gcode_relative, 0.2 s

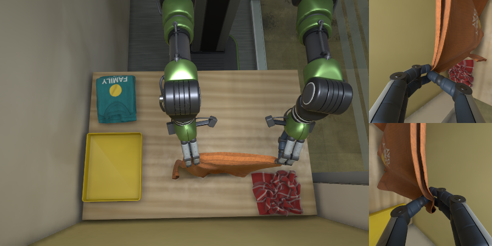R 814 -177 417, 74 16 -66, 64 14 75, 0, tips 0 -6 145, 12 4 148, -12 5 148. L 814 84 417, 74 -15 -66, -64 13 -76, 0, tips 0 3 141, 12 -7 145, -12 -5 144. Base. Camera 859 -205 1093, -22 1 -97, 1 100 1

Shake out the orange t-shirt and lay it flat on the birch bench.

T1 G91 G1 X-9.5 Y3.1 Z-16.1 A0.1 B0.1 C-0.4 S0.0
T2 G91 G1 X-9.6 Y3.8 Z-16.4
